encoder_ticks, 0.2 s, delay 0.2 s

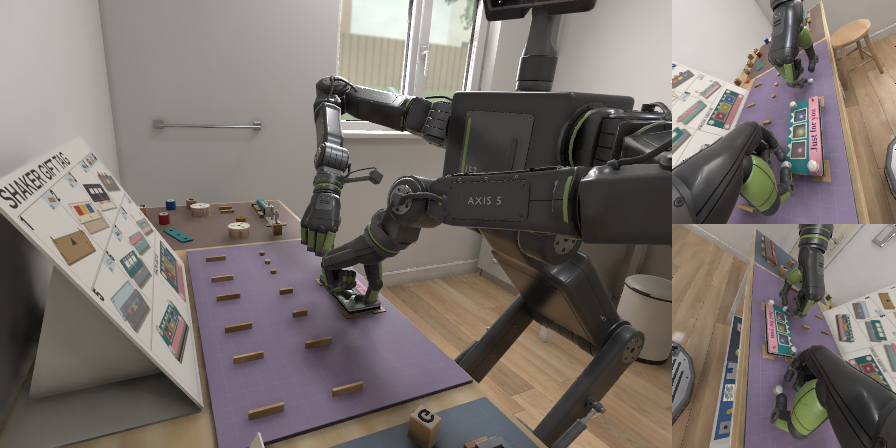R joints 109 53 -131 127 -113 27 -156, 379 -129 21, 1 -1 -100, 50 86 0, 9, tips 18 29 107, 18 64 108, 7 44 74, -10 40 66, -21 39 60. L joints 89 45 -104 118 69 -42 20, 417 62 26, 1 1 -100, -49 87 0, 2, tips 18 -34 107, 18 -56 108, 6 -45 63, -10 -42 56, -22 -42 51. Torso joints 340. Base. Camera 683 568 345, -40 -86 -31, -91 40 5
3293,2654,553,3497,758,2361,275,9,18,29,107,18,64,108,7,44,74,-10,40,66,-21,39,60,3060,2556,863,3390,2838,1572,2277,2,18,-34,107,18,-56,108,6,-45,63,-10,-42,56,-22,-42,51,340,0,0,2048

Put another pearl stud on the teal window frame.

3257,2653,560,3490,708,2358,299,9,18,30,107,18,64,108,7,44,74,-10,40,65,-21,39,60,3058,2555,863,3389,2835,1573,2278,0,18,-41,103,20,-50,105,6,-45,63,-11,-43,56,-21,-41,52,340,0,0,2048
